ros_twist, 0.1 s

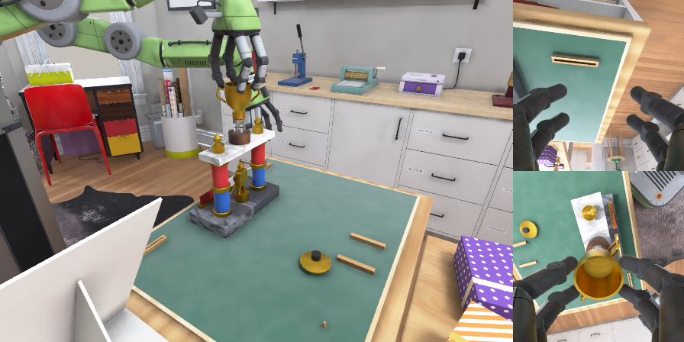R 592 -110 313, 0 0 -100, -66 75 0, 44, tips 19 -30 147, 18 30 146, -18 30 146, -18 -30 146. L 669 151 113, 38 -20 -90, 48 88 0, 68, tips 18 42 146, 18 -42 146, -18 -42 147, -18 42 146. Base. Camera 621 -734 424, 1 90 -45, 100 -2 -1

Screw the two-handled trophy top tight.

right_twist: {linear: {x: -0.005, y: -0.001, z: -0.005}, angular: {x: 0.00, y: 0.00, z: 0.00}}
right_gripper: {position: 0.025}
right_thumb: {thumb_x: 0.003, thumb_y: 0.081, thumb_z: -0.029}
right_index: {index_x: 0.000, index_y: -0.113, index_z: -0.050}
right_middle: {middle_x: 0.000, middle_y: -0.114, middle_z: -0.050}
right_ring: {ring_x: 0.000, ring_y: 0.113, ring_z: -0.050}
left_twist: {linear: {x: 0.000, y: 0.000, z: 0.000}, angular: {x: 0.00, y: 0.00, z: 0.00}}
left_gripper: {position: 0.068}
left_thumb: {thumb_x: 0.000, thumb_y: 0.000, thumb_z: 0.000}
left_index: {index_x: 0.000, index_y: 0.000, index_z: 0.000}
left_middle: {middle_x: 0.000, middle_y: 0.000, middle_z: 0.000}
left_ring: {ring_x: 0.000, ring_y: 0.000, ring_z: 0.000}
cmd_vel: {linear: {x: 0.000, y: 0.000}, angular: {z: 0.00}}
